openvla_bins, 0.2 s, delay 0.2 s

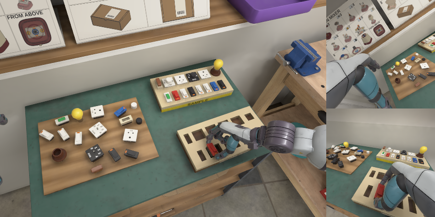R 199 154 871, -45 68 58, -39 -73 56, 30, tips 22 24 153, 22 92 154, 8 56 78. L -351 82 467, -5 57 82, 35 78 -52, 119, tips 22 14 152, 30 -130 154, 6 -130 154. Base. Camera 862, 5 -57 -82

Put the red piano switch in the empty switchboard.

126 131 129 135 135 124 31 128 128 128 128 128 128 128 128 128 128 128 128 128 128 128 255 128 128 128 128 128 128 128 128 128 128 128 128
